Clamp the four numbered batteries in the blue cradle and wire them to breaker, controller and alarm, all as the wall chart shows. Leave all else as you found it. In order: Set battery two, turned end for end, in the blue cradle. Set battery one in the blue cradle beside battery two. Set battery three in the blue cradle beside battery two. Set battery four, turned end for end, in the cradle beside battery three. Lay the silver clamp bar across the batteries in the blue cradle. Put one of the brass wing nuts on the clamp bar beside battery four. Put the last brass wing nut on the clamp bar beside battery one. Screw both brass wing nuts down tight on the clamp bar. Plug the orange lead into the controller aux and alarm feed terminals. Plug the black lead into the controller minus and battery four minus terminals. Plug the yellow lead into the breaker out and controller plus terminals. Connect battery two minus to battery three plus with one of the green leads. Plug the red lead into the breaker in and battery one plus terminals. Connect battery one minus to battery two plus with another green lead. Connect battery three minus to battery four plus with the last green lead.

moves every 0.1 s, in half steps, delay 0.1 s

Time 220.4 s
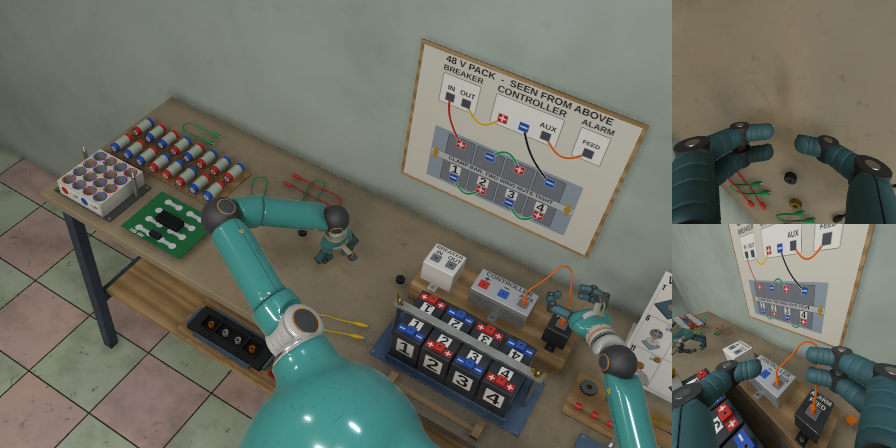C547 R647826503486524596599500515042t500470630i512529630m488529631e652832375 L520890582506595532420524445019t500519630i512482630m488483630e448813540

B489526499
B487529500
L500500500 B486531500
B485533500
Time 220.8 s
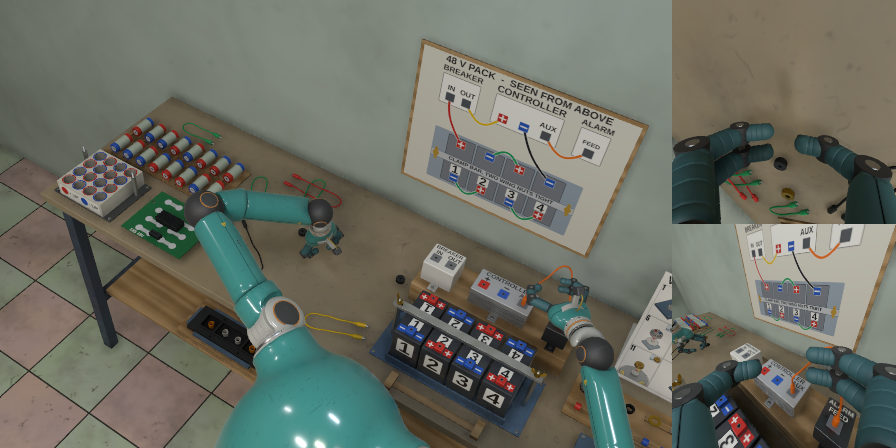C547 R636826508486524596599500515042t500470630i512529630m488529631e641832380 L509890587506595532420524445019t500519630i512482630m488483630e437813545

B485535499
B484537499
B484537500
B483538500
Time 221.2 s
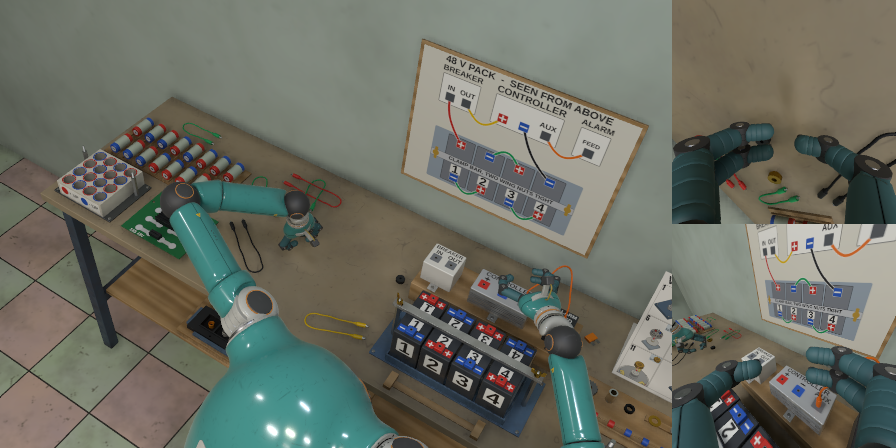C547 R621826514486524596599500515042t500470630i512529630m488529631e626832387 L494890594506595532420524445019t500519630i512482630m488483630e422813552

B483538499
B483538499
B484537500
B485536500
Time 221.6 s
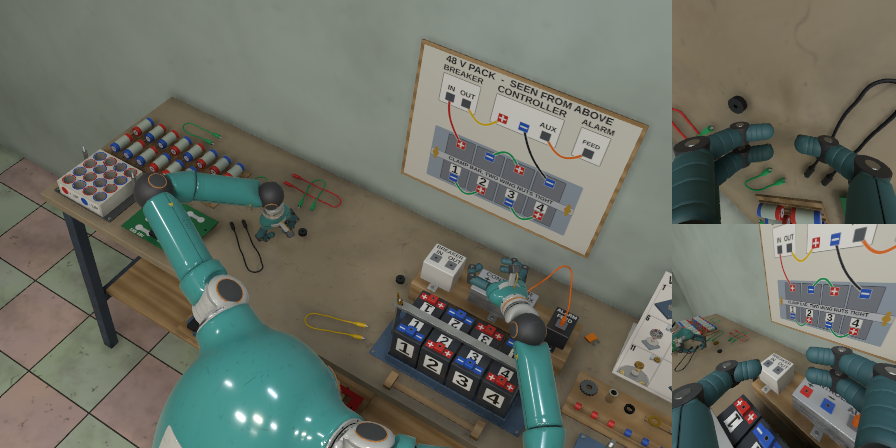C547 R604826521486524596599500514042t500470630i512529630m488529631e609832394 L477890601506595532420524445019t500519630i512482630m488483630e406813560

B485534499
B485532499
B486530500
B488528500
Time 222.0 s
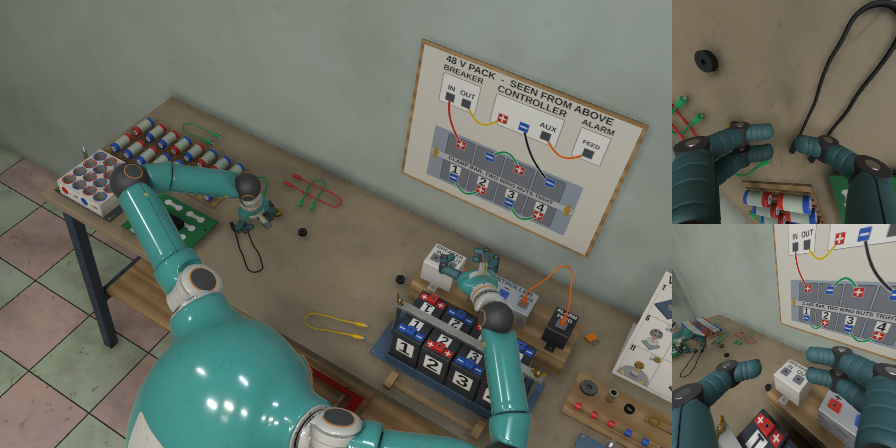C547 R589826528486524596599500514042t500470630i512529630m488529631e594832400 L462890608507595532420524445019t500519630i512482630m488483630e391813567

B489525500
B491522500
B492518500
B493515499
